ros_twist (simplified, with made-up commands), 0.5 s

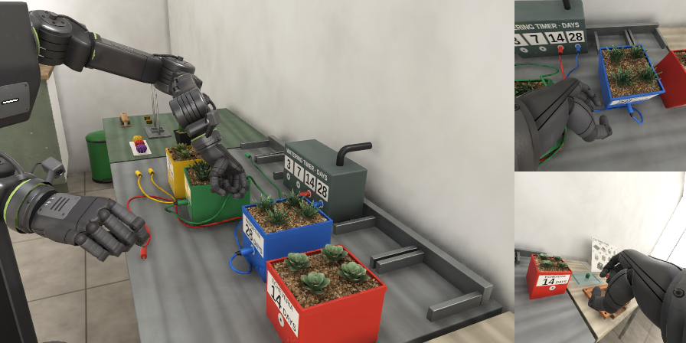R 573 -140 1020, 54 34 -77, 84 -12 53, 11, tips 14 23 91, 15 56 91, 5 37 63, -8 34 55, -18 33 50. L 538 179 937, 25 -62 -75, -51 -74 44, 11, tips 14 -23 91, 15 -56 91, 5 -37 62, -8 -34 56, -18 -33 50. Base. Camera 871 -468 1300, -36 85 -38, 92 39 1

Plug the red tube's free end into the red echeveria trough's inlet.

right_twist: {linear: {x: 0.000, y: 0.000, z: 0.000}, angular: {x: 0.00, y: 0.00, z: 0.00}}
right_gripper: {position: 0.012}
right_thumb: {thumb_x: 0.000, thumb_y: 0.000, thumb_z: 0.000}
right_index: {index_x: 0.000, index_y: 0.000, index_z: 0.000}
right_middle: {middle_x: 0.000, middle_y: 0.000, middle_z: 0.000}
right_ring: {ring_x: 0.000, ring_y: 0.000, ring_z: 0.000}
right_little: {little_x: 0.000, little_y: 0.000, little_z: 0.000}
left_twist: {linear: {x: -0.129, y: -0.102, z: -0.089}, angular: {x: 0.25, y: -0.30, z: -0.60}}
left_gripper: {position: 0.011}
left_thumb: {thumb_x: 0.000, thumb_y: 0.000, thumb_z: 0.000}
left_index: {index_x: 0.000, index_y: 0.000, index_z: 0.000}
left_middle: {middle_x: 0.000, middle_y: 0.000, middle_z: 0.000}
left_ring: {ring_x: 0.000, ring_y: 0.000, ring_z: 0.000}
left_little: {little_x: 0.000, little_y: 0.000, little_z: 0.000}
cmd_vel: {linear: {x: 0.000, y: 0.000}, angular: {z: 0.000}}
